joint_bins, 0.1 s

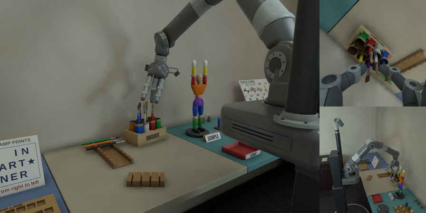R joints 11 36 25 91 -23 57 -148, 673 116 226, 9 16 -98, -83 55 1, 25, tips 0 -25 176, 30 122 159, 0 23 178, -30 122 159. Torso joints 747. Base. Camera -312 593 403, 87 -45 -20, -46 -89 0

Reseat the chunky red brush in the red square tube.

127 129 127 130 128 122 132 41 128 128 128 128 128 128 128 128 128 128 128 128 128 128 128 128
